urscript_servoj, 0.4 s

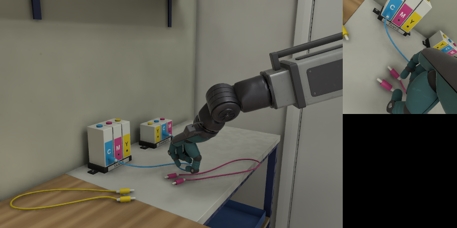R joints -50 72 24 -35 -51 65, 468 388 37, 0 0 -100, 100 4 0, 8, tips 17 28 104, 18 67 105, 6 36 87, -8 31 78, -18 32 70. Torso joints 689. Base. Camera -106 859 378, 78 -58 -24, -60 -80 0
servoj([-0.8728, 1.2650, 0.024, -0.6104, -0.8964, 1.1323])
rq_move(232)
set_thumb([0.017, 0.028, 0.104])
set_index([0.018, 0.067, 0.105])
set_middle([0.006, 0.036, 0.087])
set_ring([-0.008, 0.031, 0.078])
set_little([-0.018, 0.032, 0.070])
set_torso([0.689])
set_base([0.000, 0.000, 0.0000])

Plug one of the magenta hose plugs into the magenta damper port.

servoj([-0.8728, 1.2542, 0.027, -0.6154, -0.8877, 1.1404])
set_index([0.017, 0.067, 0.105])
set_middle([0.006, 0.037, 0.087])
set_ring([-0.009, 0.031, 0.077])
set_little([-0.018, 0.033, 0.071])
